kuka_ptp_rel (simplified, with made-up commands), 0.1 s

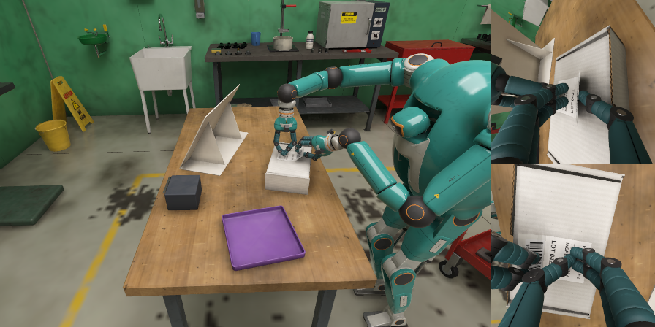R joints 76 44 -60 77 86 -83 48, 545 -135 903, 1 19 -98, 100 -4 0, 0, tips 0 -5 145, 12 4 146, -12 4 146. L joints 42 12 -40 106 25 -63 34, 475 -124 909, 51 -65 -56, -62 16 -76, 14, tips 0 16 146, 12 -15 147, -12 -14 146. Torso joints 482. Base. Camera 718 876 1495, -1 -84 -54, -100 2 -2

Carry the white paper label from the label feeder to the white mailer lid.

R: PTP_REL {A1 -0.12, A2 -0.07, A3 -0.04, A4 -0.05, A5 -0.10, A6 0.13, A7 -0.04}
R: GRIP(0.2)
L: GRIP(14.2)
